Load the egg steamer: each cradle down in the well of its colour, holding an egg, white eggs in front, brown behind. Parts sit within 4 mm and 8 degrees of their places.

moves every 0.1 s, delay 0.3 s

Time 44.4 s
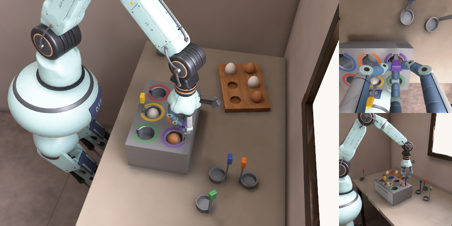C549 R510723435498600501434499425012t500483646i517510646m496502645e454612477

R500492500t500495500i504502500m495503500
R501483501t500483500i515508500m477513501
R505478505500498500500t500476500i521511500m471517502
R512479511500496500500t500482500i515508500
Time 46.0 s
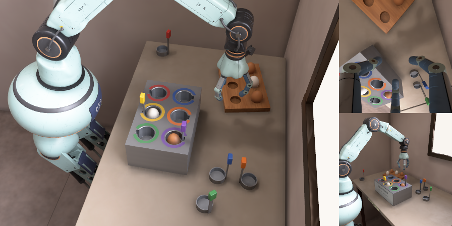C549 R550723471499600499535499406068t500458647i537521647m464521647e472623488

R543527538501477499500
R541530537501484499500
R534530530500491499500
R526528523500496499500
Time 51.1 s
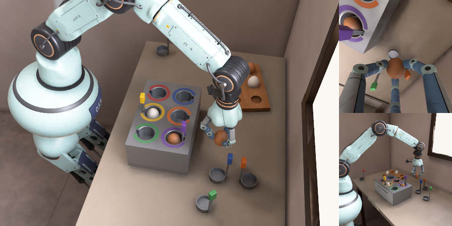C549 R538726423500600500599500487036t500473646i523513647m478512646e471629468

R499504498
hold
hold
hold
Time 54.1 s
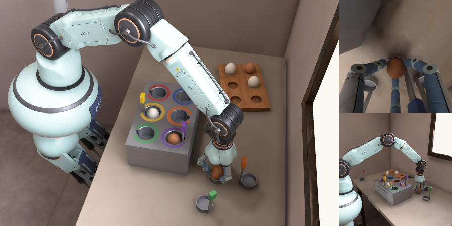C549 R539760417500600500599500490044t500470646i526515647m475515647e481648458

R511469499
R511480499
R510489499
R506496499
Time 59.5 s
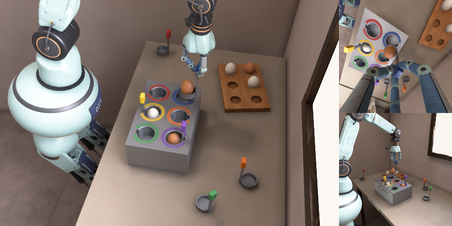C549 R520702475497600500598503481011t500496644i515508646m483508645e445605493

R500506500
R500504500
R500503500
hold
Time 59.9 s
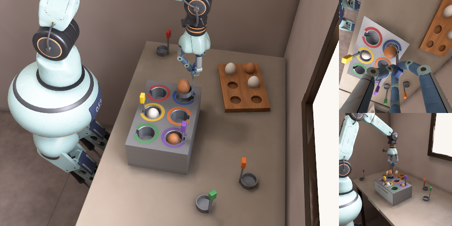C549 R518708480497600501598503481011t500496644i515508646m483508645e445605494

hold
Rm520492489
hold
hold
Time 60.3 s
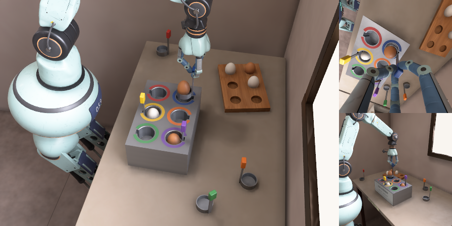C549 R518709480497600501598503481011t500496644i515508646m483508645e446605494

R501502499500501500500
R502504499
R501505499500501500500
R500505500
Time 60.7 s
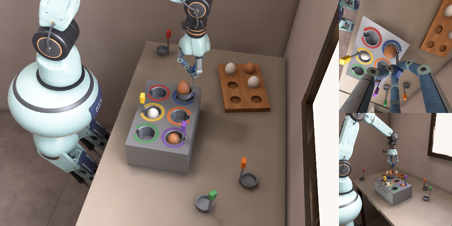C549 R518709480497600501598503481011t500496644i516507646m483508645e446605494

R500505500
R500505500
R500505500
R500505500
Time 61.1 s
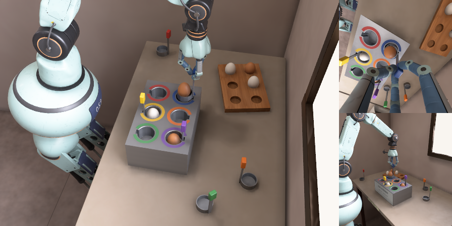C549 R519712480497600501598503479011t500496644i516507646m483508645e447606494

R500505500t500509495i480491489
R500506500
R500506500
R500505500
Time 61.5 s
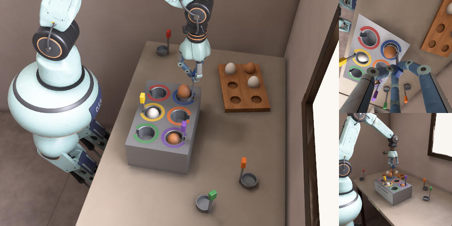C549 R519714480497600501598503479011t500496644i516507646m483508645e448607494

R500505500
R500505500
R500505500
R499505499
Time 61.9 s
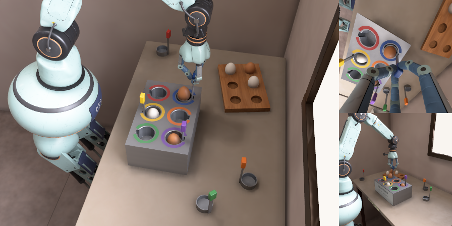C549 R519716480497600501598503479011t500495645i515507646m483508645e450607493

R499505499
R500505500
R500506500
R500506500
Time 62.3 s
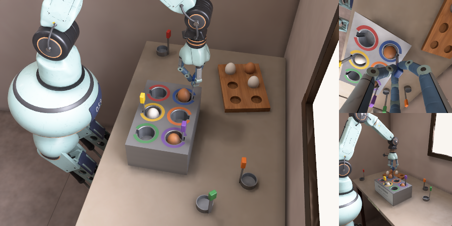C549 R519719480497600501598503479011t500495645i515507646m483508645e451608493

R500505500
R500504500
R500505500
R500505500
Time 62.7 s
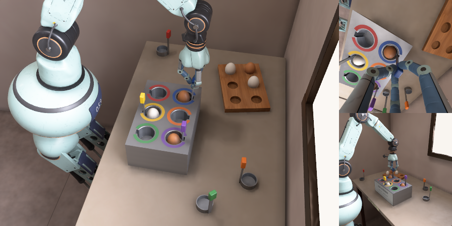C549 R519721480497600501598503479011t500495645i515507646m483508645e452608493

R500503500
hold
hold
R500501500t500504498i489496495m511496495
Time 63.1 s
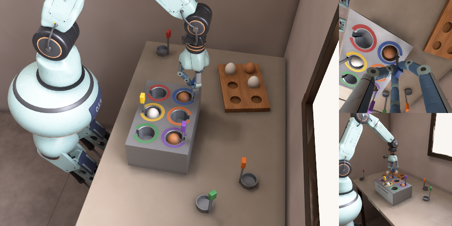C549 R519724480497600501598503479011t500495645i515507646m483508645e453609493

Rt500501500i499500500m501500500
Rt500498500i502501500m498501500
R500499499t500496500i503502500m497502500
R500492499t500482500i509506500m491506500
R501483501t500472501i521514500m479514500
R504477506500499500500t500470501i522514500m480513501
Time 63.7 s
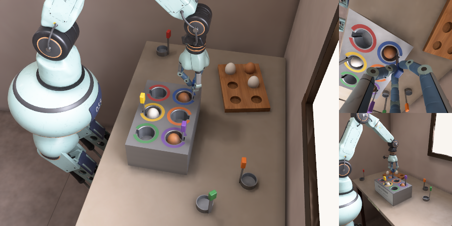C549 R519724480497600501598503479015t500494645i517508646m481509646e453609493

R509477513500497500500t500479501i513508500m488508501
R520487526500494500500i503502500m498502500
R530499540500489500500
R534510547500482500500
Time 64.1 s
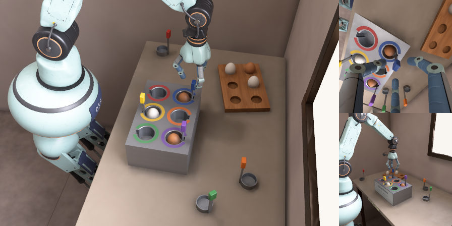C549 R520716481497600501598503480063t500465646i536521646m463521646e450608494

R536515550500476499500
R536520550501471498500
R535523549501468498500
R535526549501470498500
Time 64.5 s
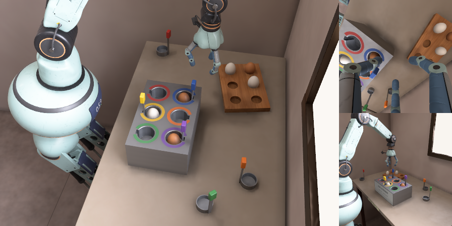C549 R533717498497600500600503501068t500458647i537521646m463521646e457611498

R534529548501474498500
R533532545501481498500
R531534542501487499500
R526534534501493499500
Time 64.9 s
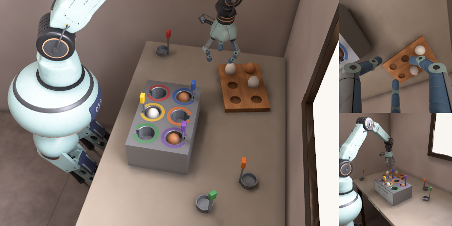C549 R548727520499600499590502544068t500458647i537521646m463521646e472622507

R519532526501497499500
R511525515
R505517506
R501508501
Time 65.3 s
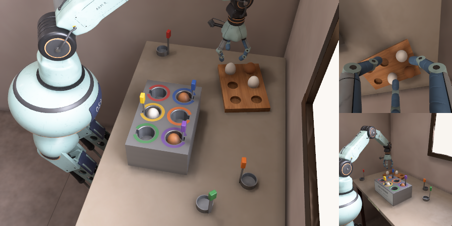C549 R560741537499600499581501559068t500458647i537521646m464521646e484638516

hold
hold
hold
R501507499t500505500i496498500m504498500
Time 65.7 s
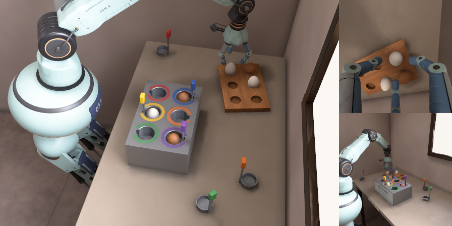C549 R562747540500600500581500559068t500458647i537521646m464521646e488645519

R501514499
R500523500t500505500i496498500m504498500
R500528500t500505500i496498500m504497500
R500524500t500505500i496498500m504497500
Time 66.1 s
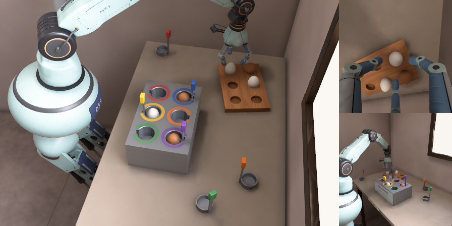C549 R562749540500600500581500559064t500460647i535520646m465521646e488645519

R500515500t500505500i496498500m504497500
R500506500t500505500i496498500m504498500
R500502499t500505500i496498500m504498500
Rt500505500i496498500m504498500
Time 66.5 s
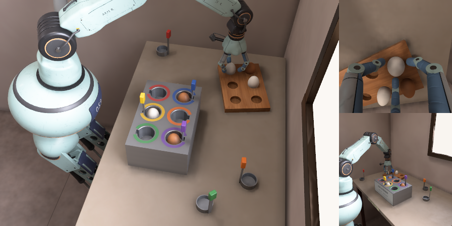C549 R562759540500600500581500559053t500467647i531518646m470517646e491651520

R500500500t500505500i496498500m504498500
Rt500505500i496498500m504498500
Rt500501500i496497500m504498500
Ri501500500m504498500
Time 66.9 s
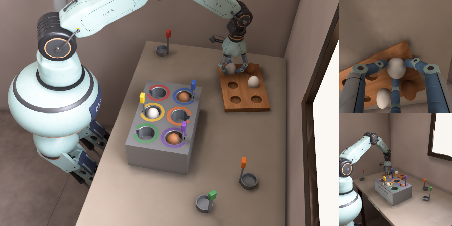C549 R562760539500600500581500559043t500473647i526515646m474515646e492652520

Rt500502499i499498499m501499500
Rt500508498i493496498m505497498
Rt500511496i487493495m509494496
Rt500509497i489494496m509495496
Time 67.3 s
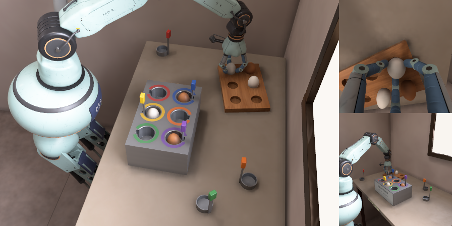C549 R562760540500600500581500559039t500473647i525515647m477513647e492652520

Ri490493496
hold
hold
R500491500
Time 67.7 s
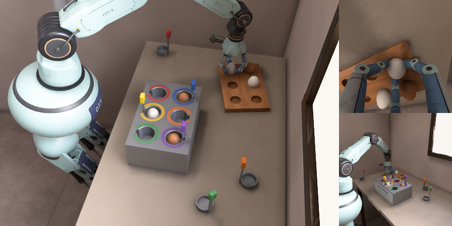C549 R562760540500600500581500559036t500476647i524515646m477513646e492652520

R498481501500499500500
R489471506500497500500
R478466512500495500500
R465464519500489500500t500510496i489491495m511494495
R454467524500483501500t500511496i487490494m512494495
